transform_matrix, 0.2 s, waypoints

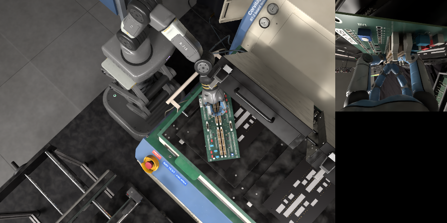R 492 -13 462, 61 -22 -76, 79 26 55, 14, tips 0 -21 122, 21 0 122, 0 6 115, -5 0 115. Camera 583 -391 1658, -19 20 -96, 73 69 0
matrix: -0.073 0.791 0.607 0.492 0.939 0.259 -0.224 -0.013 -0.335 0.554 -0.762 0.462; gripper: 0.014; thumb: 0.000 -0.021 0.122; index: 0.021 0.000 0.122; middle: 0.000 0.006 0.115; ring: -0.005 0.000 0.115

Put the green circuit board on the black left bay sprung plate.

matrix: -0.074 0.791 0.607 0.492 0.939 0.260 -0.224 -0.012 -0.335 0.554 -0.762 0.457; gripper: 0.000; thumb: 0.000 0.001 0.110; index: -0.010 -0.002 0.102; middle: 0.000 -0.007 0.106; ring: 0.007 0.000 0.107
